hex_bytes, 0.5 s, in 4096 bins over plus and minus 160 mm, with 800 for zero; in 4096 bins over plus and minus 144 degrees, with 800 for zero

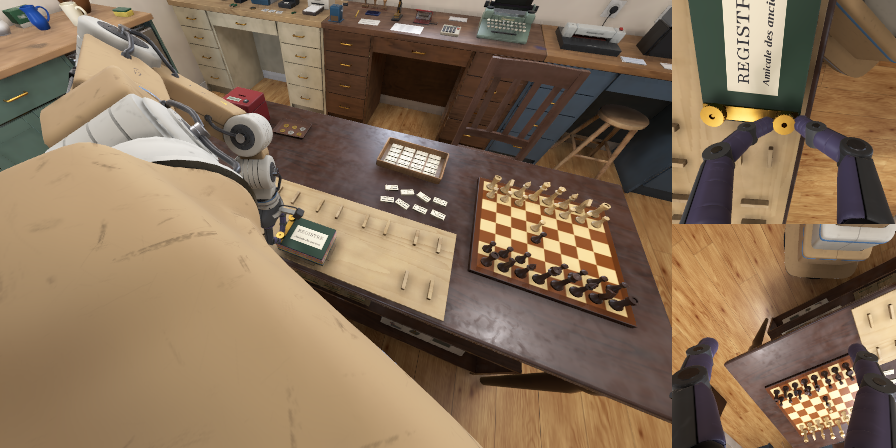R 396 286 -78, 0 100 0, -61 0 79, 126, tips 0 -74 146, 0 74 147. L -160 561 340, 0 100 -1, -23 -1 -97, 18, tips 0 18 146, 0 -17 147. Base. Head 52 56. Camera 637, 0 83 56, 100 0 0

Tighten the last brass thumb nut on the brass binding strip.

8008008008008008000008008008008008008008068028017FE7F8B60FE080079A7E68008717DD800800800800800
